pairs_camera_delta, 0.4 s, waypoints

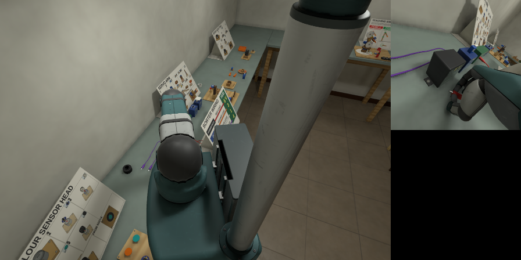R -132 180 1319, -16 70 70, 7 -69 72, 1, tips 18 32 107, 19 54 109, 7 43 67. Base. Camera 1043, 0 -72 -70

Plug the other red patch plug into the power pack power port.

position x=+0 y=+2 z=+2 rotation rx=-0.1 ry=+0.0 rz=+0.1 grip=+15 thumb thumb_x=-1 thumb_y=-8 thumb_z=-1 index index_x=-2 index_y=+13 index_z=-2 middle middle_x=+0 middle_y=+0 middle_z=+5
